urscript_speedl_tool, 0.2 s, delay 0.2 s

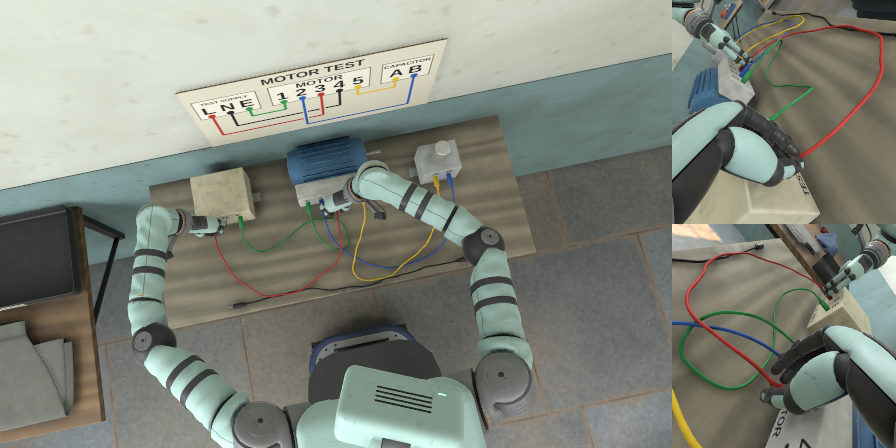R -37 1419 333, 0 100 1, -98 0 -20, 16, tips 14 25 105, 18 54 106, 4 53 105. L -355 1418 278, 0 100 0, -98 0 -20, 2, tips 16 -32 104, 18 -45 104, 4 -49 106. Base. Camera 1485, -3 98 21, 100 3 0

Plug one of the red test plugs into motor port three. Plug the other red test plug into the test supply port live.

speedl(in_tool([0.001, 0.000, 0.007, 0.00, 0.00, 0.00]), a=5) # right
rq_move(241) # right
set_thumb([-0.002, 0.030, 0.000]) # right
set_index([0.001, -0.030, 0.000]) # right
set_middle([0.000, -0.026, 0.000]) # right
speedl(in_tool([0.000, 0.000, 0.000, 0.00, 0.00, 0.00]), a=5) # left
rq_move(255) # left
set_thumb([-0.005, 0.005, 0.001]) # left
set_index([0.000, 0.000, 0.000]) # left
set_middle([0.000, 0.000, 0.000]) # left
set_base([0.000, 0.000, 0.00])
